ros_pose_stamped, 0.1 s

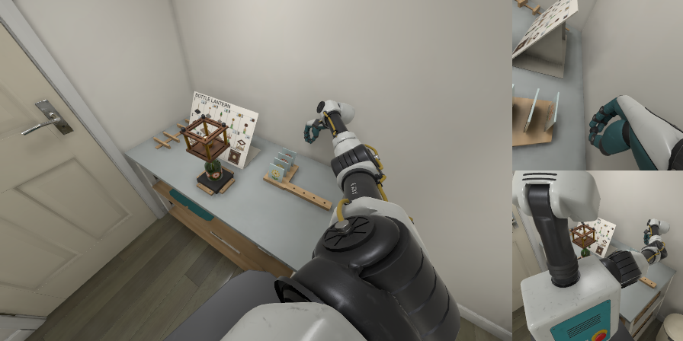R 427 -739 886, 0 0 -100, 97 -25 0, 6, tips 15 35 124, 24 56 126, 6 56 125, -10 43 56, -22 42 51. Base. Head -41 46. Camera 70 -60 1442, 50 -45 -74, -66 -75 2
pose: {position: {x: 0.4272, y: -0.7393, z: 0.8857}, orientation: {x: 0.791, y: 0.612, z: 0.001, w: 0.002}}
gripper: {position: 0.0062}
thumb: {thumb_x: 0.0151, thumb_y: 0.0350, thumb_z: 0.1241}
index: {index_x: 0.0239, index_y: 0.0563, index_z: 0.1258}
middle: {middle_x: 0.0060, middle_y: 0.0562, middle_z: 0.1249}
ring: {ring_x: -0.0100, ring_y: 0.0427, ring_z: 0.0560}
little: {little_x: -0.0219, little_y: 0.0418, little_z: 0.0510}
base: {forward: 0.0000, left: 0.0000, turn_left: 0.000}
head: {pan: -0.718, tilt: 0.802}

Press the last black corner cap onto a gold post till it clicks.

pose: {position: {x: 0.4270, y: -0.7391, z: 0.9026}, orientation: {x: 0.791, y: 0.612, z: 0.000, w: 0.002}}
gripper: {position: 0.0000}
thumb: {thumb_x: 0.0164, thumb_y: 0.0458, thumb_z: 0.1201}
index: {index_x: 0.0224, index_y: 0.0495, index_z: 0.1235}
middle: {middle_x: 0.0062, middle_y: 0.0520, middle_z: 0.1226}
ring: {ring_x: -0.0102, ring_y: 0.0430, ring_z: 0.0559}
little: {little_x: -0.0215, little_y: 0.0418, little_z: 0.0509}
